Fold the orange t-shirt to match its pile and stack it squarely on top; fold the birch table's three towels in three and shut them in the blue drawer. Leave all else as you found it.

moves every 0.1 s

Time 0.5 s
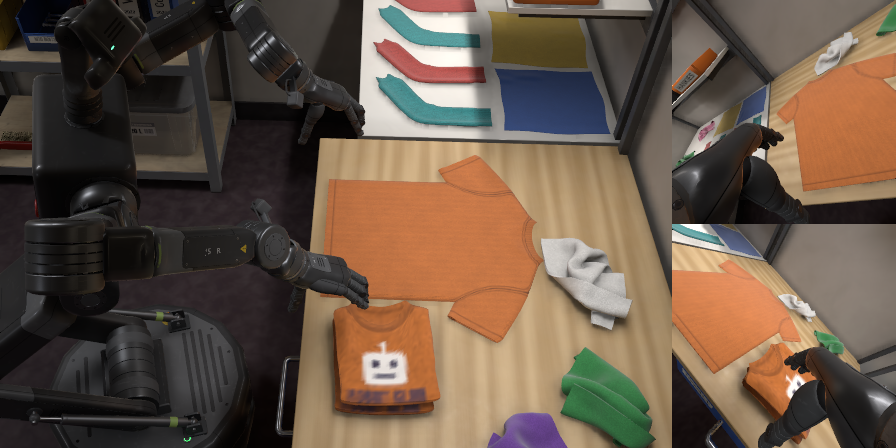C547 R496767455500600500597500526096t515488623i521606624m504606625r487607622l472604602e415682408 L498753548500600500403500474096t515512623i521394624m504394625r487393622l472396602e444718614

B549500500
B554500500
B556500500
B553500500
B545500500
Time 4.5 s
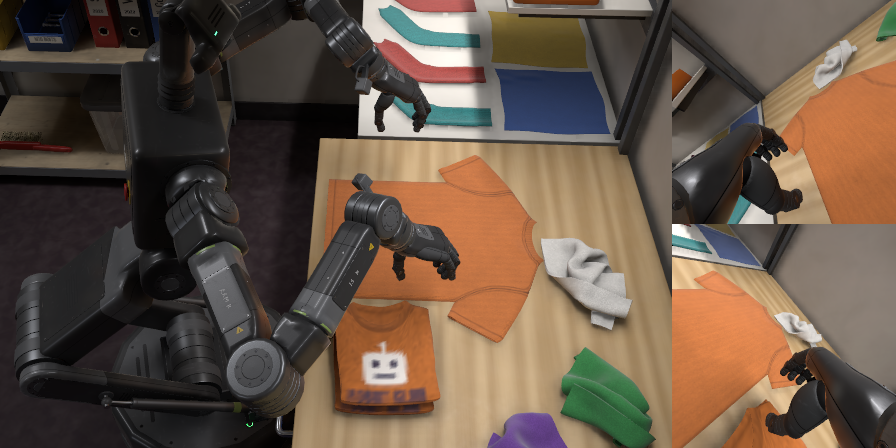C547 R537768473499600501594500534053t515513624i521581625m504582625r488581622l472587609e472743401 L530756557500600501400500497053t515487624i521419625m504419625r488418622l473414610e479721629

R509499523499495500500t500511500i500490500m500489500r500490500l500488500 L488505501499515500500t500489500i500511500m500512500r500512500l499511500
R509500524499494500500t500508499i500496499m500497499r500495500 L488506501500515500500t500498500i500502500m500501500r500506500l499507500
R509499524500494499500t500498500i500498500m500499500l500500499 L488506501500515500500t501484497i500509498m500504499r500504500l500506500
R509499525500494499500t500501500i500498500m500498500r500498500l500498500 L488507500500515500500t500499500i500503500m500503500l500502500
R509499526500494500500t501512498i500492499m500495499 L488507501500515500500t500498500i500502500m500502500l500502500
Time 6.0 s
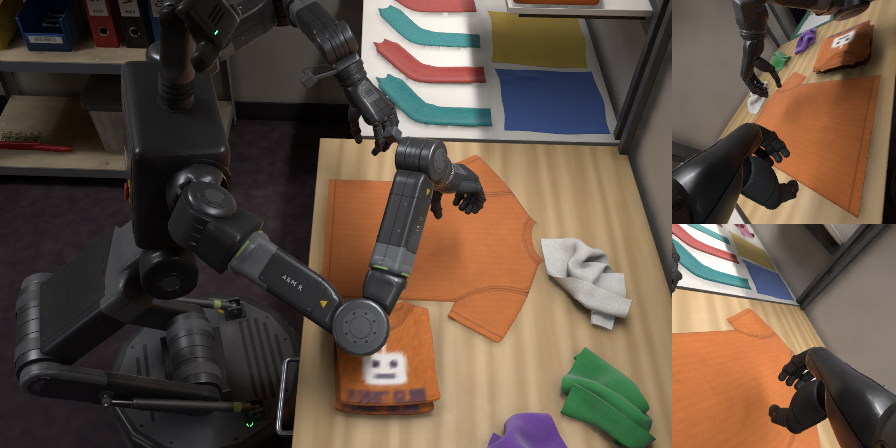C547 R554769514500600500581501559036t515521624i521572625m504573625r488573622l472575609e508762437 L514769557500600500427500569034t515478624i521429625m504429625r488428622l472426610e468736645

R512500531500494499500 L489509500500515500500
R512500532500494500500 L489509501500515500500
R513501533501493500500 L489510501500515500500
R514502536501491499500 L488510500500515500500
R515505538500490499500 L487510500499514500500
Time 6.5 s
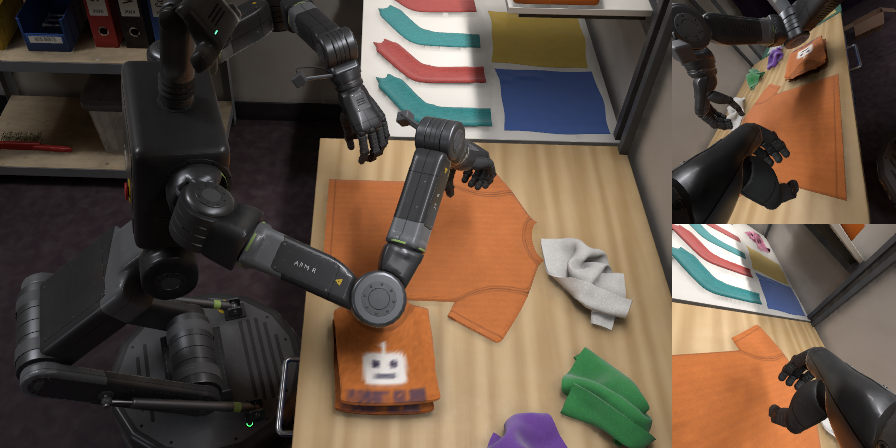C547 R560770529499600500573501568036t515521624i521572625m504573625r488573622l472575609e515762451 L510774558500600500446500584034t515478624i521429625m504429625r488428622l472426610e465741647

R516506540500490499500 L487509500499514500500
R517508542500490499500 L487510500500514500500
R516511543501490499500 L487510500500514500500e497505502
R516512543501490499500 L488511500500514500500
R516514542501490500500 L489512500500515500500
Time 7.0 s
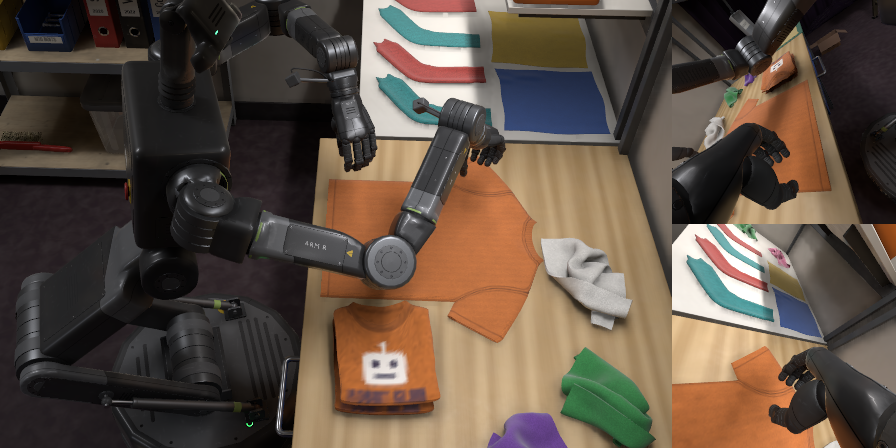C547 R570776552500600500558501581036t515521624i521572625m504573625r488573622l472575609e520761470 L503780558500600500470500596034t515478624i521429625m504429625r488428622l472426610e463745649

R515515539500490499500 L490513500500515500500
R513518537500490499500 L490515499500514500500
R511519533501490499500 L492516499500514500500
R509519528501491499500 L493517499500513500500
R507523521501492499500 L495519499500510500500
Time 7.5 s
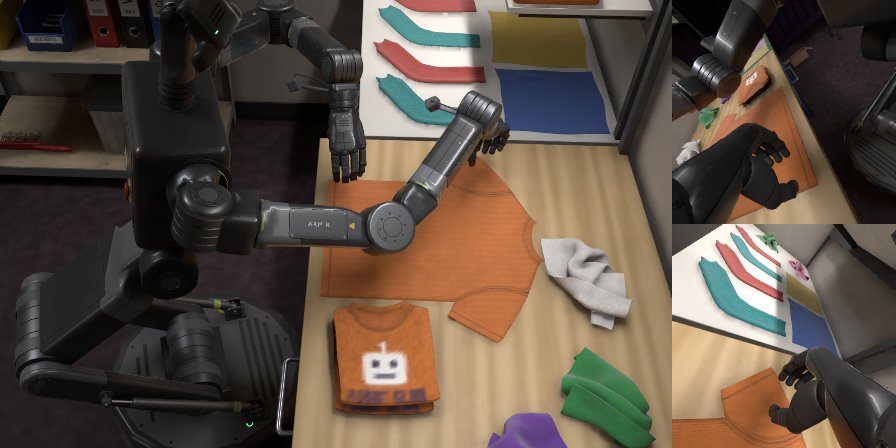C547 R576786569500600499544501590036t515521624i521572625m504573625r488573622l472575609e520759488 L499788558500600499494501600034t515478624i521429625m504429625r488428622l472426610e463751648

R504526516500494499500 L496520499500507500500
R502525511500496500500e497501511 L498518500501505500500
R500519507e498500507 L499514500
R500510502501499500500 L499508499500501500500
hold
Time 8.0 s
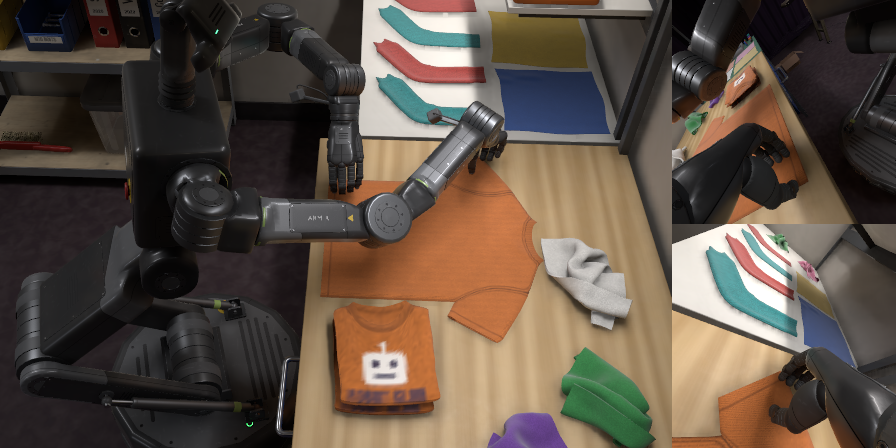C547 R577796574499600500538500592036t515521624i521572625m504573625r488573622l472575609e518760494 L499796558500600500501500600034t515478624i521429625m504429625r488428622l472426610e462755647

hold
R499498499500500499500
hold
hold
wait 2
R499497499 L499498499
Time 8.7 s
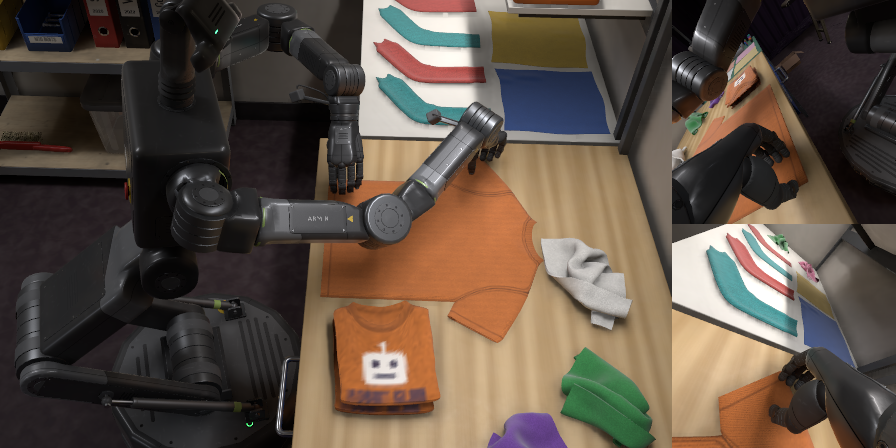C547 R577796574500600500538500592036t515521624i521572625m504573625r488573622l472575609e518760494 L499796558500600500500500600034t515478624i521429625m504429625r488428622l472426610e462755647

hold
hold
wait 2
R499501499 L500501498
R499504499 L500504497
R499506499 L500506497
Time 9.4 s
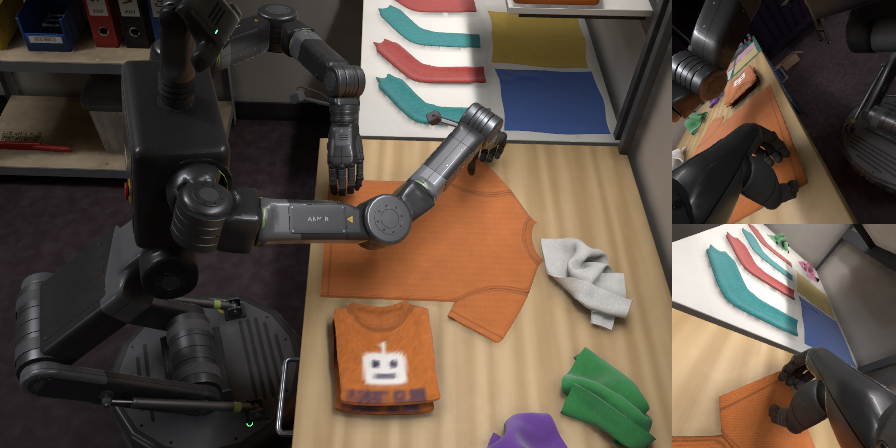C547 R577797574500600500538500592036t515521624i521572625m504573625r488573622l472575609e518761494 L499797557500600500500500600034t515478624i521429625m504429625r488428622l472426610e462756647

R499506499 L500506497
R498505499 L499505498
R499506499 L499504499
R499505499
Lt501499500m500498501
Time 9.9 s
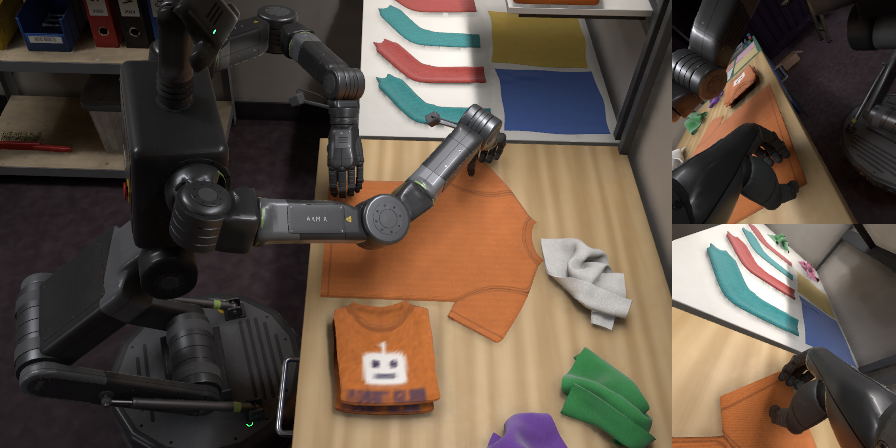C547 R577797574501600500538500592036t514521624i521572625m504572625r488573622l472575609e518761494 L499797557501600499500501600033t515478624i521430625m504430625r488428622l472426610e463757647

R499504499 L499503500i500498501
L499502500
R499503498
Rt501501500 Lm500497501
L499502499i500497501
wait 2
Lm499498501
Rt502500500 L499502500
Ri501501501
Li501496500
R499503499
R499503499i500501500
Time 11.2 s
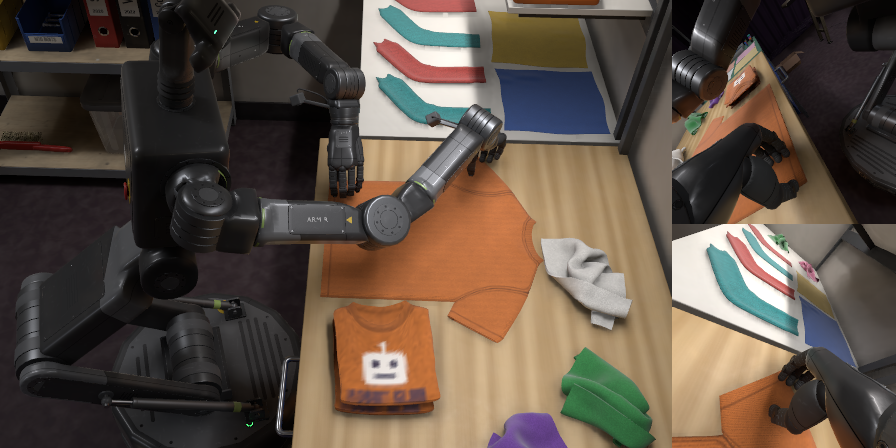C547 R577797574501600500538500592036t516521624i521572626m504573625r488573622l472575609e518761494 L499797557500600499500501600034t515477624i521428625m504428625r488428622l472426610e463757647

Lm500498500
Rt500505500i500494500m500495500r500495500l500495500 L499502499t500495500i500504500m500505500r500505500l500505500
R498503497 L499502498
R498503496t499504500m500495500r500495500l500495500 L499502497i500505500r500505500l500505500
R498504495t499504500i500493500m500495500r500495500l500495500 L499502497t500496500i500505500m500505500r500505500l500506500
R498504495t499504500i500493500m500495500r500495500l500495500 L499502497t500496500i500505500m500505500r500505500l500506500
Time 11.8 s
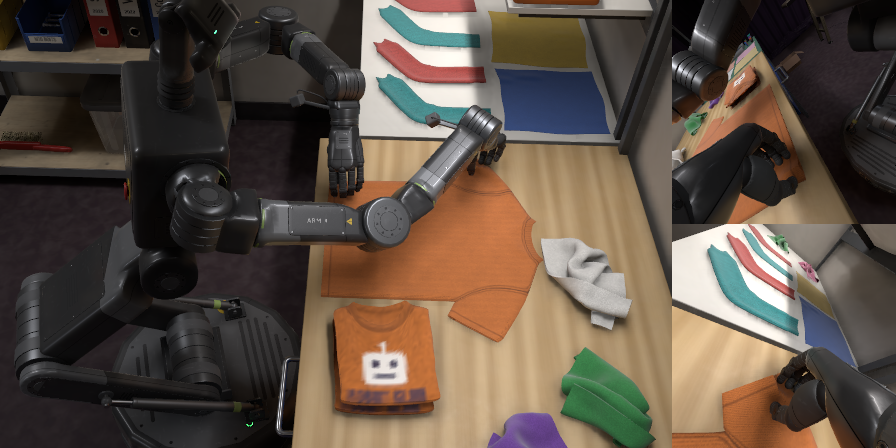C547 R576797573501600500538499592026t515526624i521566626m504567625r488566622l472568609e518762493 L499797556500600499500501600024t515472624i521433625m504434625r488434622l472432610e463757646

R498504495t500504500i500493499m500495500r500495500l500495500 L499502497t500496500i500505500m500505500r500505500l501506500
R498504495t500504500i500493499m500495500r500495500l501495500 L499502497t500496500i500505500m500505500r500505500l501506500
R498504495t500504500i500494500m500495500r500495500l501495500 L499502497t500496500i500505500m500505500r500505500l500506500
R498503495t500504500m500495500r500495500l500495500 L499502497t500496500i500505500m500505500r500505500l500506500
R498504495t500504500i500495500m500495500r500494500l500495500 L499503498t500496500i500505500m500505500r500505500l500506500
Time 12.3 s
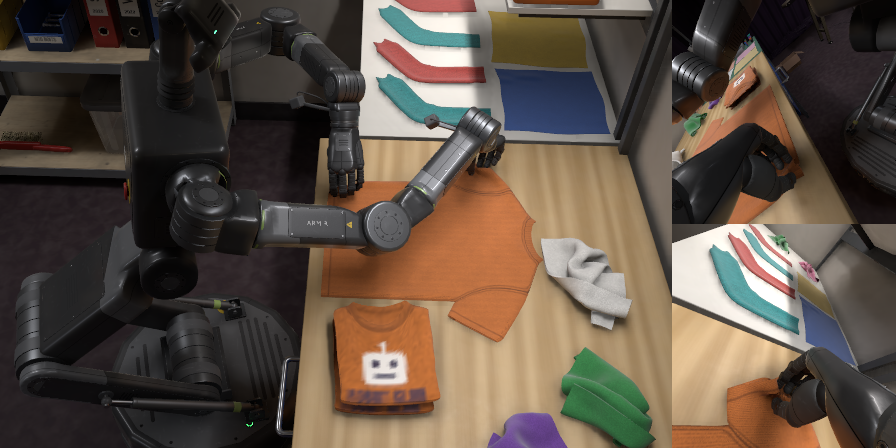C547 R576797572501600500538499592011t515532624i521557626m504559626r488558622l473560609e518762491 L499797554500600499500501600011t515467624i521440625m504442625r488442622l472442610e464757645

R498504495t500504500i500494500m500495500r500494500l500495500 L499503498t500495500i500505500m500505500r500505500l500506500
R498504495t500504500i500494499m500494499r500494500l500495500 L499502498t500495500i500505500m500505500r500506500l500506499
R498504495t500505500i499493498m500494499r500494500l500495500 L499502498t500495500i500505500m500505500r500506500l500505499
Rt500505500m500495500r500494500l500495500 L499503499t500494500i500505500m500505500r500506500
Rt500505500i500496499m500495500l500495500 Lt500493500i500506500m500506500
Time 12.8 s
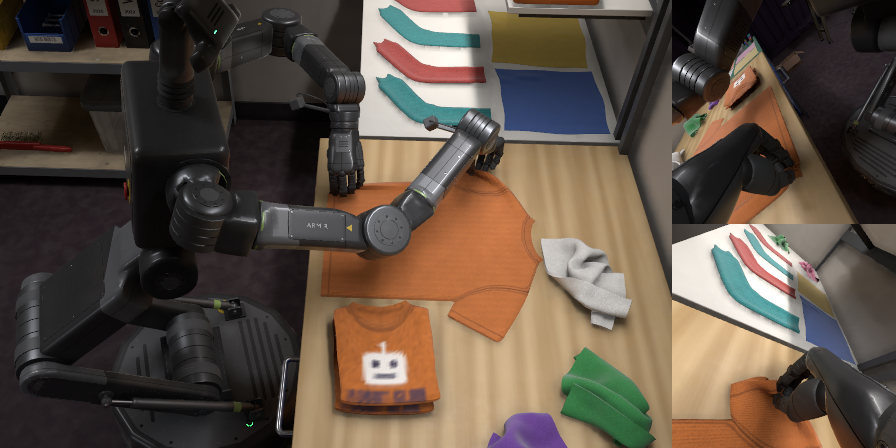C547 R575797571501600500538499592000t515537625i521551626m504551625r487549622l472552609e518763490 L499797553500600499500501600001t515463625i521446626m504448626r487451622l472451609e465757645

Rt500504500i500499500m500495500 Lt500496499i500506499
Rt501518493i499489496m500495497 L499503500t501486496i499507498m501504498
Rt504534483i497479491m501490494 L499502501t503468486i498516493m501509495
Rt506545472i496472485m502487492 L499502501t506453475i497524488m502513493
R499503498 Lt507450470i499527486m502514492
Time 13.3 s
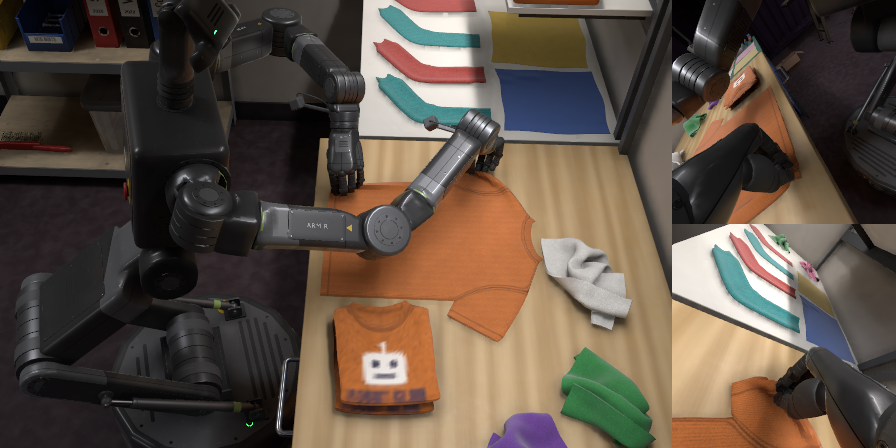C547 R575797571500600500538500592000t515539624i522551626m504549625r488547622l472549609e518763490 L499797553500600499500501600000t514462626i518448626m503450626r488453622l472451609e465757645

L499502500
hold
Rt507542474m503488493
Rt507543474i496472485m503487493
Li497528485
Lm502513492
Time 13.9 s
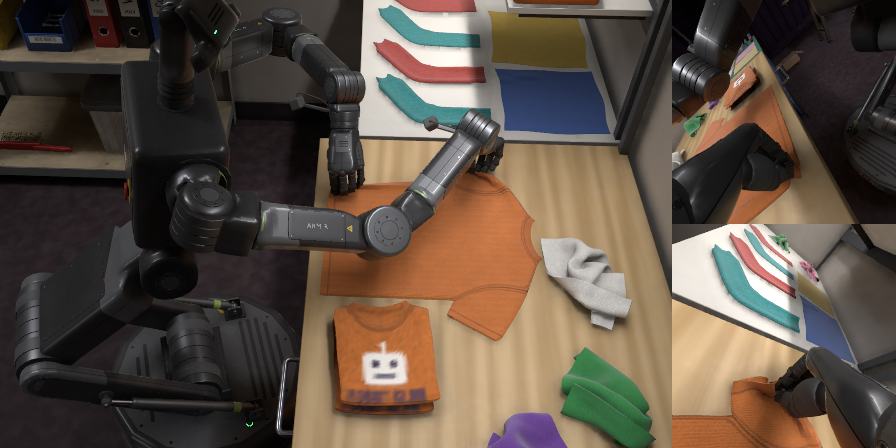C547 R575797570501600500538500592000t515542624i522551626m503549626r488547622l472549609e518763489 L499797553501600500500500600000t515460625i521447626m503451626r488453622l472451609e465757645

Rm502486492
Rt507542473
hold
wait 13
R499499497500499501500 L498501499501500501500
R499494496501499501500 L498500499502501501500
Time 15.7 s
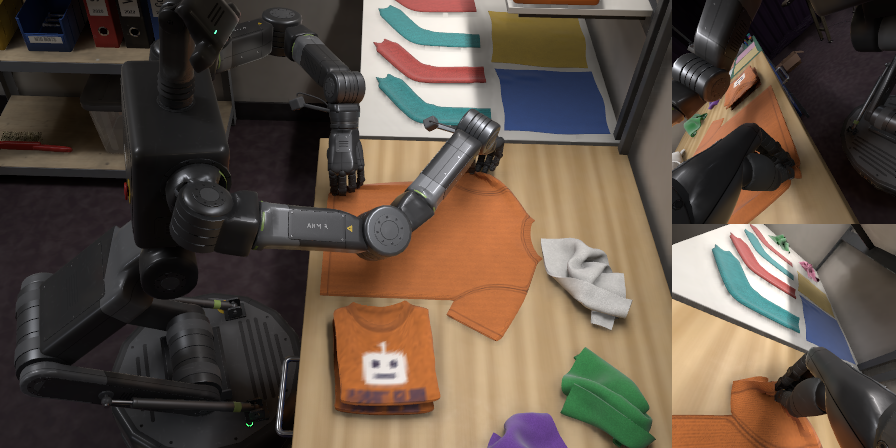C547 R575797570500600500538500593000t515542624i522551626m503549626r488547622l472549609e518763489 L499797553500600500500500600000t516460625i522447626m505450626r488453622l472451609e465757645

R500488493502499500500 L498497498
R499482492503498500500 L498495497503500500500
R499478489503498500500 L498492496504500500500
R499478487503498500500 L499492495504500500500
R499479486503497500500 L499492495503500500500
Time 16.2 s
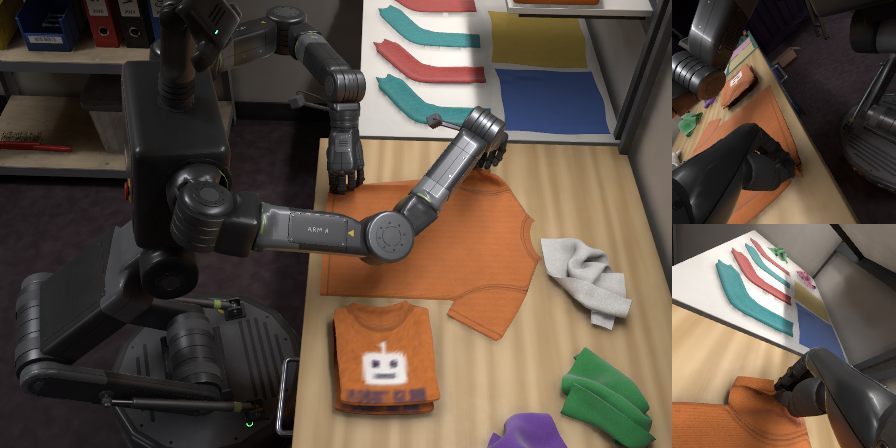C547 R575789566500600505535496593000t515542624i522551626m503549626r488547622l472549609e519762484 L499795552500600505501495600000t516459625i522447626m505450626r488453622l472451609e468754642

R499482485503497500500 L499493495503500500500
R499483484503496500500 L499494495504500500500
R499485482503496499500 L499495494504500500500
R499486481504496499500 L499494493503500500500
R498487479504497500500t507542473 L499495493503500500500
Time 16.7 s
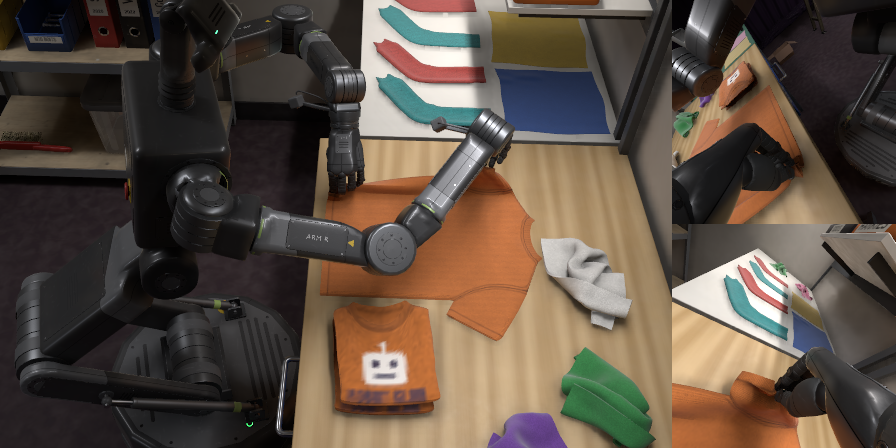C547 R575781558501599510529490595000t515542624i522551626m503549626r488547622l472549609e520761477 L499792550500599511501489599000t516459625i522447626m505450626r488453622l472451609e472751639

R498488478503496500500 L499495493504500500500
R499488477503496500500 L499495493504500499500
R499491477503496500500 L499496493503500499500
R498492479503497500500 L498497493502500500500
R498495483502498500500 L499498494502500500500
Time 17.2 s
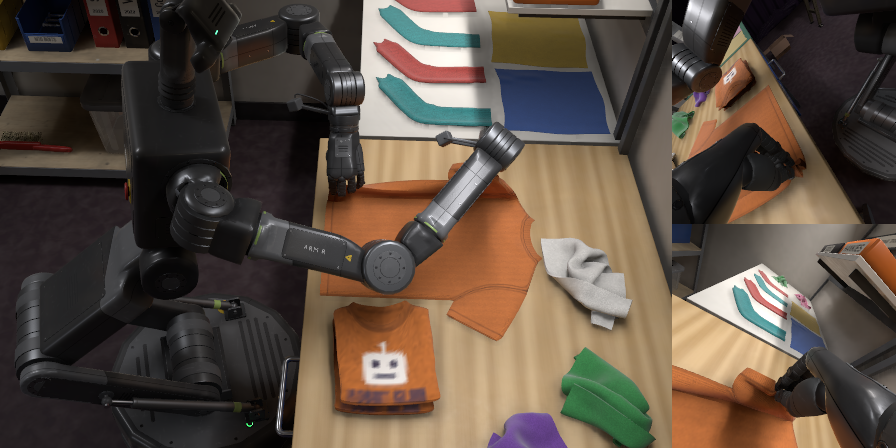C547 R575776548500599515523485596000t515543624i522551626m503549626r488547622l472549609e519762468 L499790547500599516501484599000t516459625i522447626m505450626r488453622l472451609e477748635

R499496487501498499500 L499498496
R499497493 L499499498
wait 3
R499499500
hold
R499499501 L498499501
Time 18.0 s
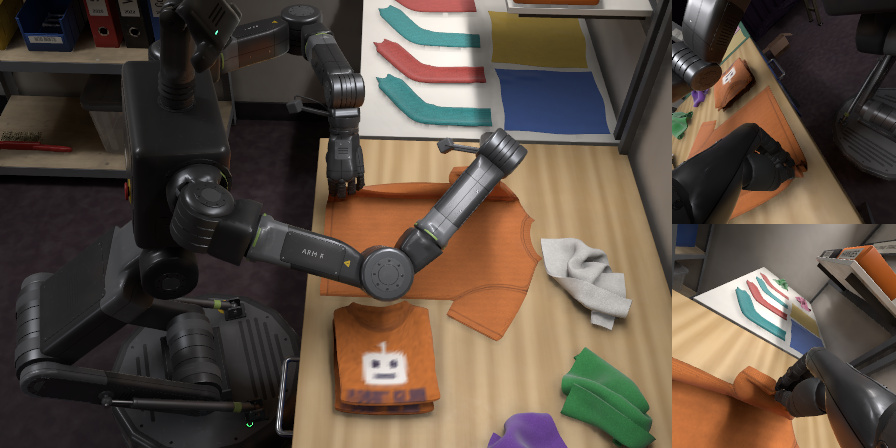C547 R575775544501599517521483596000t515543624i522552626m503549626r488547622l472549609e519763466 L499790545500598517501483598000t516459625i522447626m505450626r488453622l472451609e478748633

hold
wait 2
R499499500
hold
R499499496501499500500 L499500499501500500500
R498500491502499500500 L499500497503500500500
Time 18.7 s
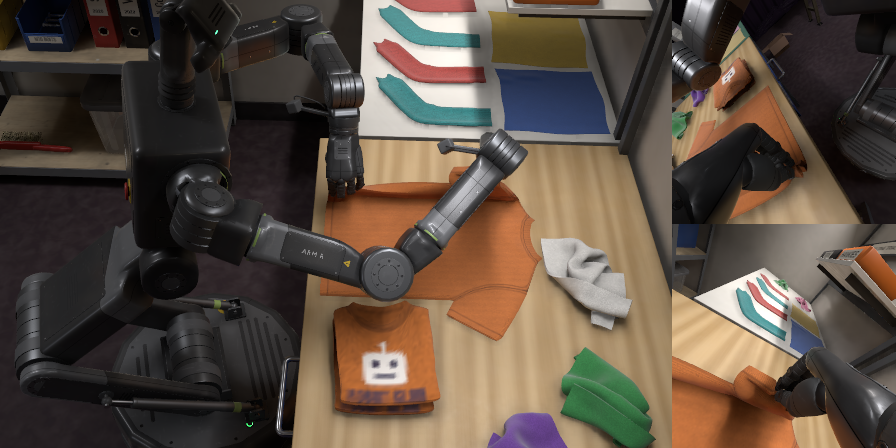C547 R575775543501598518521483596000t515543624i522552626m503549626r488547622l472549609e519763466 L499790545500598518501482598000t516459625i522447626m505450626r488453622l472451609e478748633

R498501484503498500500 L499499495504501500500
R498502480503498499500 L499499494505501500500
R498503478504497499500 L499500493505500499500
R497505477504496499500 L499500492506500499500
R498507477504496499500 L499500492506501499500
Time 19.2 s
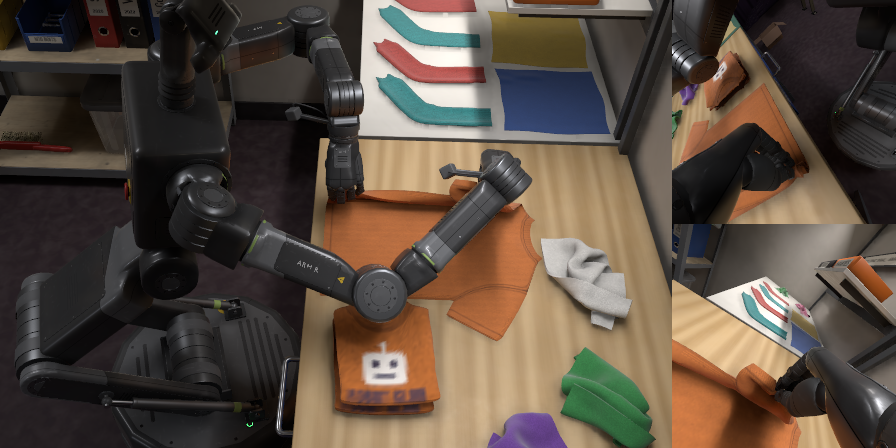C547 R574777533501597524516476596000t515543624i522552626m503549626r488547622l472549609e516767458 L499790542501596527502473596000t516460625i522447626m505450626r488453622l472451609e482745628

R498507477505496499500 L499501493506501500500
R498508479505497499500e492507483 L498501494506501500500
R497509480504497499500 L498501493506500500500
R498511482504497499500m502485491 L498502493506500499500
R498513482504497499500 L499503494506501499500
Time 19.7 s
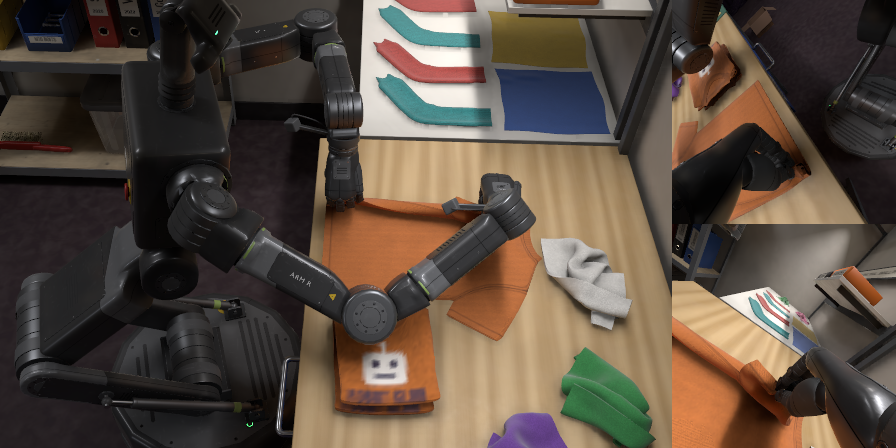C547 R574783523501595532510468594000t515543624i522552626m504549626r488547622l472549609e512771450 L498791539502593537503463593000t516460625i522447626m505450626r488453622l472451609e486742620

R498516484503497499500 L499503495506501500500
R498517485503497499500 L499503495506501500500
R498518487503497499500 L498504496505500500500
R498517488503498499500 L498504496504500500500
R499498500500500500500 L499498500499500500500
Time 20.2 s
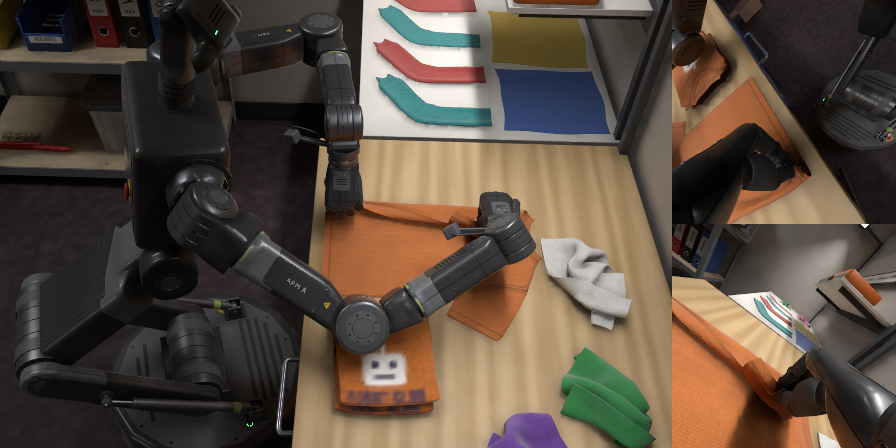C547 R574788518501594535506465593000t515543624i522552626m504549626r488547622l472549609e508775447 L498793537502589545504455589000t516460625i522447626m505450626r488453622l472451609e489741613

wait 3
R499498501
hold
hold
Re501493494
Re502484487
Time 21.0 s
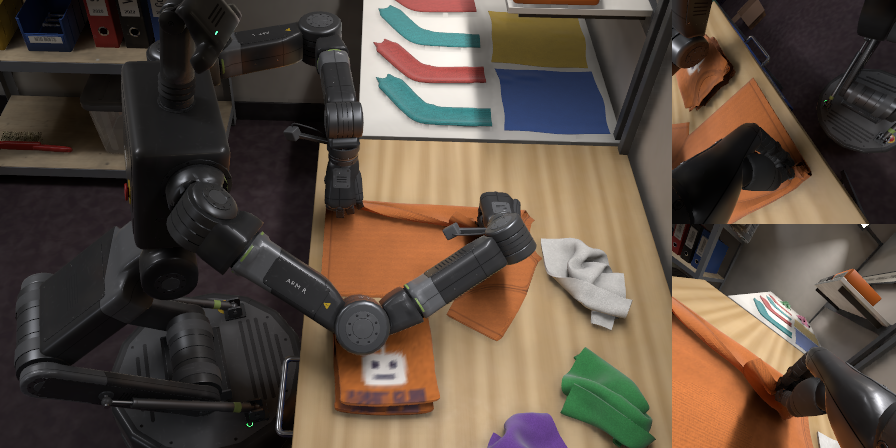C547 R574788518501594535507465593000t515543624i522552626m504549626r488547622l472549609e509774446 L498793537502590543504457590000t516460625i522447626m505450626r488453622l472451609e489741614

R499498500e502479484 L499499501
Re502478485
Re502478487
Re502478489
Re502478490
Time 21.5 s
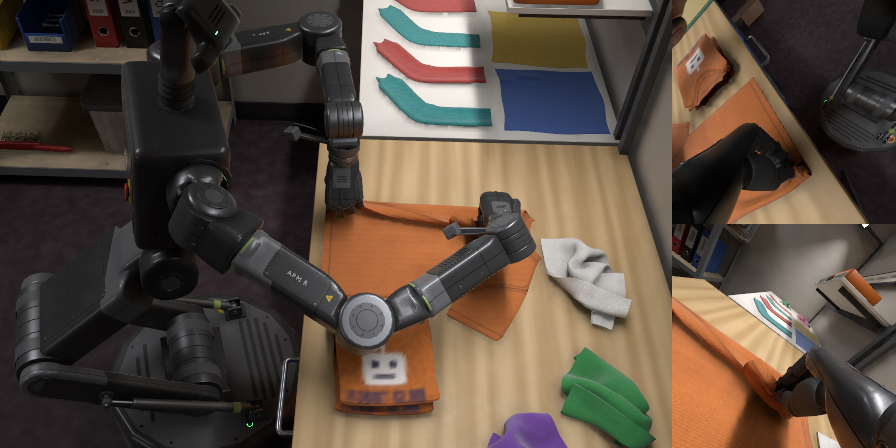C547 R574788518501594535506465593000t515543624i522552626m504549626r488547622l472549609e510763439 L498793537502590543504457590000t516460625i522447626m505450626r488453622l472451609e489741614

Re502478492
R499499500e502479493
Re502479495
Re501480496
Re502479498
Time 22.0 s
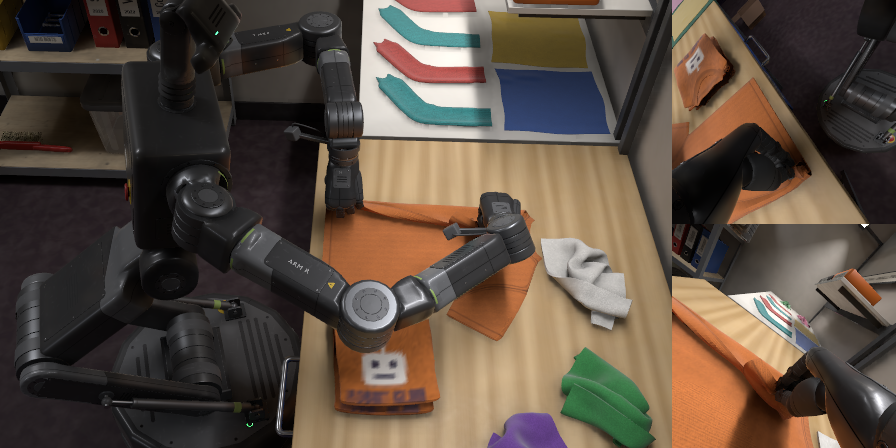C547 R574788518501594535506465593000t515543624i522552626m504549626r488547622l472549609e511752435 L498792537502590543504457590000t516460625i522447626m505450626r488453622l472451609e489741614

Re502479499
Re502480500
R499498500e502481500
Re502488501
hold
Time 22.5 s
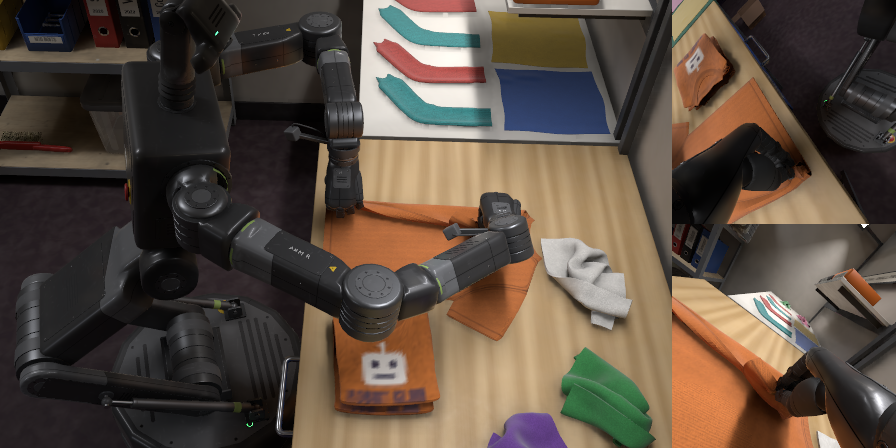C547 R574788518501594535506465593000t515543624i522552626m504549626r488547622l472549609e511742435 L498793537502590543504457590000t516460625i522447626m505450626r488453622l472451609e489741614

hold
hold
hold
R499501500501500499500 L499500500501500500500
R499503499502500499500 L499500500502500500500
R499505497503500500500e497512498 L498501499503500500500
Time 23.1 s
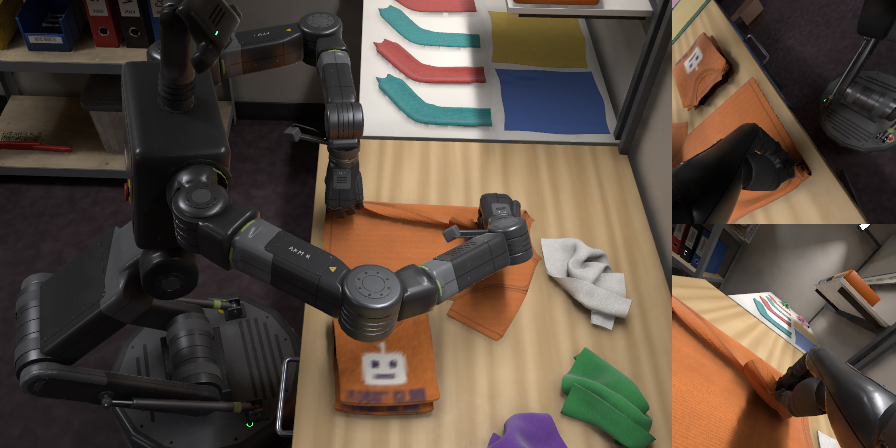C547 R574789518502593536506464593000t515543624i522552626m504549626r488547622l472549609e511743434 L498793537502590544504456590000t516460625i522447626m505450626r488453622l472451609e489741614

R499506496503500500500e497515498 L498502499504500499500
R499507496503500499500e497515498 L498502499504500499500
R499507497503500499500e498514499 L499502499504500500500
R499506498503500500500e498512500 L499501499
R499505499502500500500e499511501 L499501499502501500500
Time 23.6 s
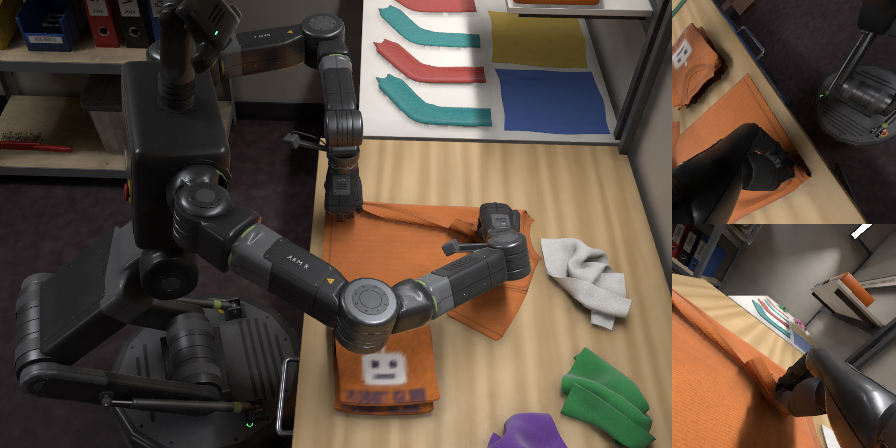C547 R574792516502591541506459591000t515543624i522552626m504549626r488547622l472549609e510750433 L498794536502587549504450587000t516460625i522447626m505450626r488453622l472451609e490740610

hold
hold
R499498500
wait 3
R499499501
R499498502
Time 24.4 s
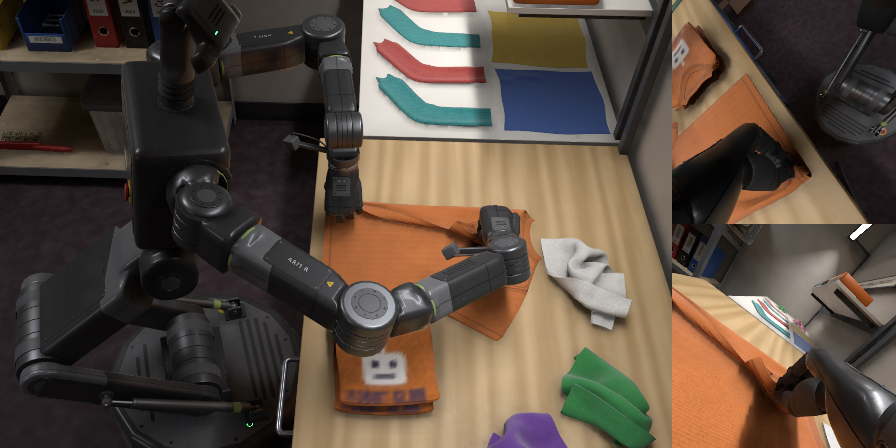C547 R574793515502591542506458590000t515543624i522552626m504549626r488547622l472549609e509751433 L498794536502586550504450586000t516460625i522447626m505450626r488453622l472451609e491740609

hold
hold
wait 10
Rt506537478i496475487m502488493r500502500l500502500 Lt505457475i497524488m500511493r500498500l500498501
R499498500t503515492i498492496m500502497r500508500l498509501 Lt502480490i498508496m499498498r499488501l498491502
R499497500t501487500i499513499m500518499r499518501l499521501 L499498500t500508498i499488500m499487500r499480500l499481501
